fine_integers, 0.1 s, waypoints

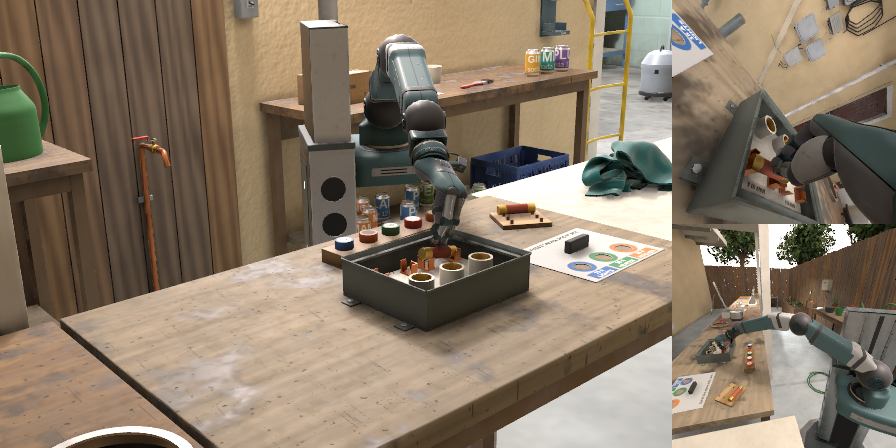R -6 -815 68, -25 -30 -92, 22 -94 25, 0, tips 13 44 123, 21 49 125, 5 47 124. Base. Camera -332 -2075 511, 11 95 -30, 99 -13 -3
-602,-81481,6834,28178,2739,-4133,0,1340,4371,12300,2053,4861,12457,492,4739,12367,0,0,0

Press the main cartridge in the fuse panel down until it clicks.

-509,-81672,5220,28114,2757,-4161,0,2052,7742,10267,1804,2355,11058,487,3630,11752,-1,0,0
